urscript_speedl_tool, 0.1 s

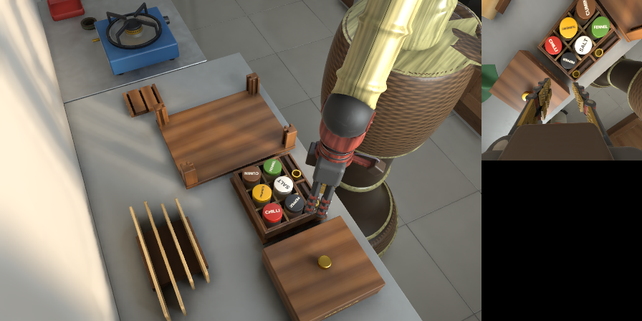R 174 761 439, -1 100 0, 34 0 94, 48. Base. Camera 917, 0 82 58, 100 0 0

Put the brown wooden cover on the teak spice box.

speedl(in_tool([-0.044, -0.182, -0.001, -0.02, 0.01, -1.23]), a=5)
rq_move(162)
set_base([0.000, 0.000, 0.00])
